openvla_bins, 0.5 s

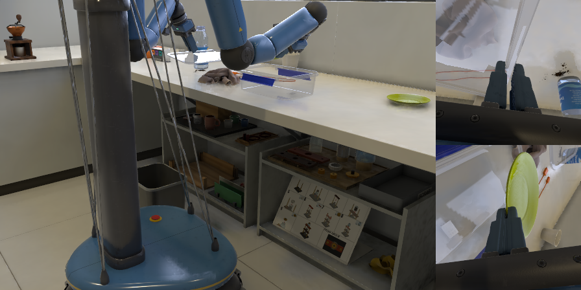R 222 -329 1526, -38 38 84, -32 -91 27, 2. L -105 -406 1785, 38 74 56, -59 -27 76, 11. Base. Camera 1091, 0 -94 -33

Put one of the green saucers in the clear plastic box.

128 179 146 114 130 121 0 128 128 128 128 128 128 0 128 128 128
